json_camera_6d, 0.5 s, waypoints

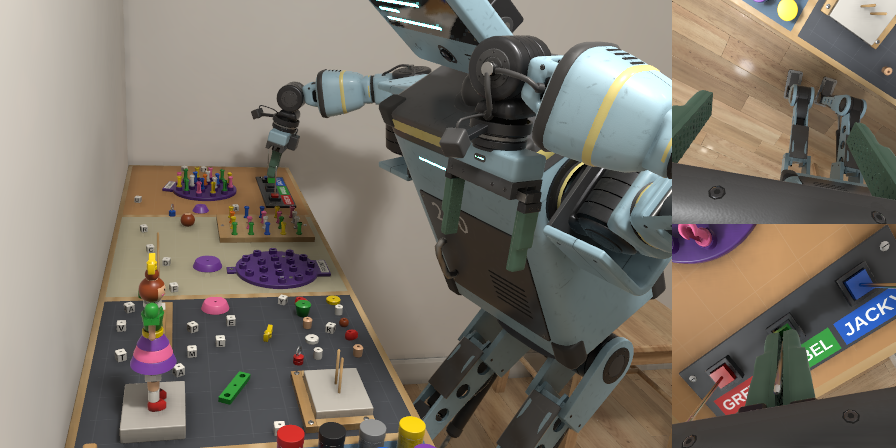R -169 -140 1806, -28 88 37, 17 -33 93, 2. L 177 21 826, -8 93 35, -50 -34 80, 110. Base. Camera 576, 8 -93 -35
{"right": {"position": [-0.169, -0.140, 1.806], "rotation": [-0.943, -0.327, 0.058, 0.173, -0.335, 0.926], "gripper": 0.002}, "left": {"position": [0.177, 0.021, 0.826], "rotation": [-0.864, 0.111, -0.491, -0.497, -0.344, 0.797], "gripper": 0.110}, "base": [0.000, 0.000, 0.000]}

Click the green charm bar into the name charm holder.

{"right": {"position": [-0.170, -0.134, 1.808], "rotation": [-0.943, -0.324, 0.068, 0.181, -0.330, 0.926], "gripper": 0.000}, "left": {"position": [0.177, 0.021, 0.826], "rotation": [-0.864, 0.111, -0.490, -0.497, -0.343, 0.797], "gripper": 0.110}, "base": [0.000, 0.000, 0.000]}
